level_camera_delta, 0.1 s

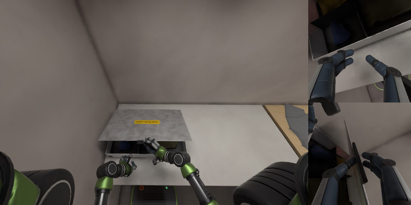R -52 730 252, -81 -3 58, 23 -93 28, 12, tips 0 -16 146, 12 14 147, -12 14 147. L -167 861 171, 0 86 51, 88 24 -41, 28, tips 0 23 145, 12 -22 147, -12 -22 147. Base. Head 0 52. Camera 1003, 0 79 62, 100 0 0

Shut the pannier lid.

R501534483508498496488t500505498i500500500m500500500 L500500500500500500499t500500500i500500500m500500500 B500500500
